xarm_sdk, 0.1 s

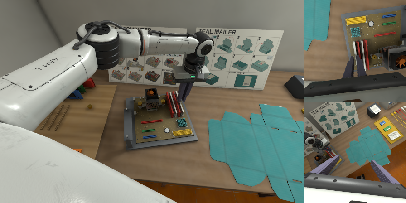R 369 -219 389, 42 3 -91, -34 -92 -19, 128. L 564 65 70, -3 6 -100, -52 85 6, 11. Base. Camera 141 30 528, 59 26 -77, 40 -92 0
right.set_servo_cartesian([368.9, -219.2, 389.0, -168.4, -22.4, -24.8])
right.set_gripper_position(850)
left.set_servo_cartesian([563.5, 64.7, 70.1, 176.3, 0.0, -148.9])
left.set_gripper_position(71)
base.move(0.0, 0.0, 0.0)

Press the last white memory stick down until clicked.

right.set_servo_cartesian([368.8, -218.9, 389.2, -168.4, -22.4, -24.8])
left.set_servo_cartesian([562.5, 69.4, 72.1, 179.8, 0.1, -148.9])
base.move(0.0, 0.1, 0.0)
